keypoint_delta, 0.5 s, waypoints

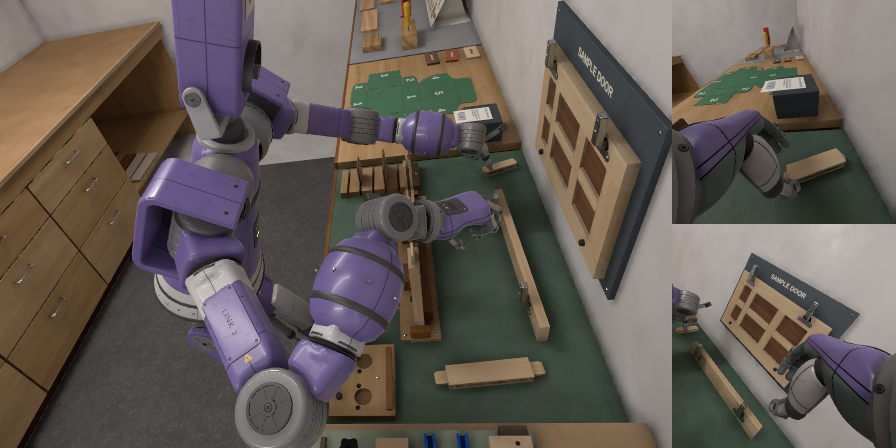R 135 582 564, 32 93 18, 86 -37 35, 38, tips 15 20 124, 24 73 126, 6 73 125, -10 40 66. L 292 851 1128, 41 91 10, 24 0 -97, 50, tips 15 -14 124, 24 -79 126, 6 -80 125, -10 -40 66. Base. Camera 908, -13 67 73, 98 19 0

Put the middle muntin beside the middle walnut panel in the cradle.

R501500500503499502495502499t500500500m500500500r500500499 L508535502494499517504499481t500491500i500511500m500510500r500500500 B500500500
